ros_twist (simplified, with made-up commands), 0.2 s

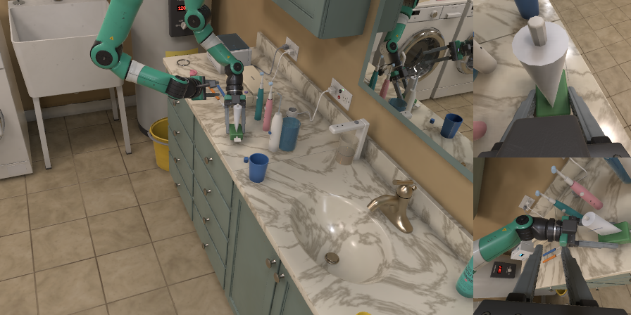R 159 16 206, 37 83 -42, 20 -51 -83, 31. L 243 27 27, 19 -62 -76, -96 -29 0, 50. Base. Camera 433 -1435 1070, -9 78 -62, 98 17 7

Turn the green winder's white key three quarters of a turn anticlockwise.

right_twist: {linear: {x: 0.000, y: 0.000, z: 0.000}, angular: {x: 0.00, y: 0.00, z: 0.00}}
right_gripper: {position: 0.031}
left_twist: {linear: {x: 0.002, y: 0.036, z: 0.102}, angular: {x: -0.19, y: -0.10, z: -0.27}}
left_gripper: {position: 0.040}
cmd_vel: {linear: {x: 0.000, y: 0.000}, angular: {z: 0.00}}
